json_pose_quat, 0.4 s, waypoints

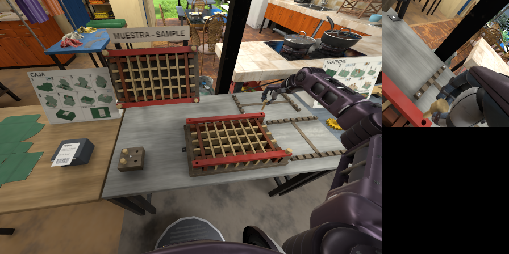R 592 -442 185, 0 0 -100, 99 12 0, 15, tips 13 25 104, 20 53 106, 5 52 106, -9 36 47, -18 35 43. Base. Camera 127 -13 602, 64 -8 -76, -12 -99 0
{"arm": {"position": [0.592, -0.442, 0.185], "rotation": [0.002, -0.664, -0.748, -0.001], "gripper": 0.015, "thumb": [0.013, 0.025, 0.104], "index": [0.020, 0.053, 0.106], "middle": [0.005, 0.052, 0.106], "ring": [-0.009, 0.036, 0.047], "little": [-0.018, 0.035, 0.043]}, "base": [0.000, 0.000, 0.000]}

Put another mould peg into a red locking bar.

{"arm": {"position": [0.598, -0.462, 0.159], "rotation": [-0.001, -0.670, -0.743, 0.001], "gripper": 0.000, "thumb": [0.014, 0.035, 0.101], "index": [0.019, 0.048, 0.104], "middle": [0.005, 0.047, 0.104]}}
